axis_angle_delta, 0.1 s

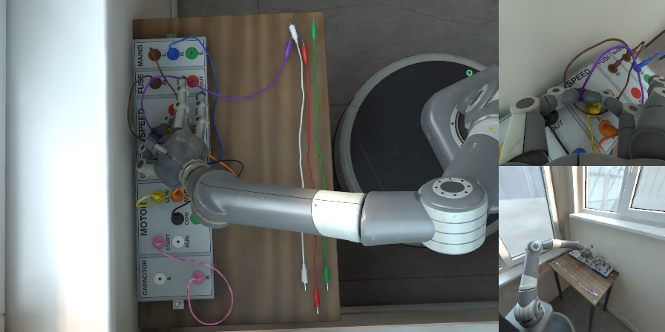R 709 -282 65, 22 -72 -66, -90 -41 14, 5, tips 0 -17 157, 30 117 163, 0 12 159, -30 116 164. Base. Camera 614 12 1373, -4 -11 -99, -90 43 -1

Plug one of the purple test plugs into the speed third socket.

position: 0.0 0.0 -0.2; rotation: -0.74 0.64 -0.19 0.2; gripper: 0.0; thumb: 0.0 1.6 -1.0; index: 0.0 -0.8 0.5; middle: 0.0 -2.7 -1.8; ring: 0.0 -0.8 0.5
